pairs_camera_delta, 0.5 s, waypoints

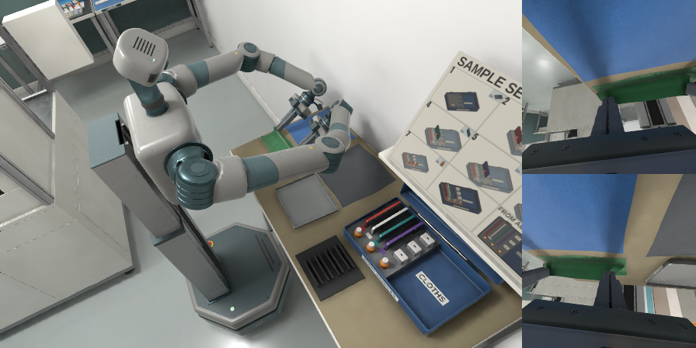R 160 -104 1391, -64 59 50, 18 74 -64, 2. L 88 -221 1503, -65 65 41, 30 71 -64, 2. Base. Camera 1078, -18 -62 -77

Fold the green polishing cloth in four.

R: position x=-55 y=+0 z=-35 rotation rx=+0.3 ry=+0.7 rz=+0.4 grip=-2 | L: position x=-54 y=-1 z=-36 rotation rx=+0.0 ry=-0.1 rz=-0.1 grip=-2 | base forward=+0 left=+0 turn_left=+0.0
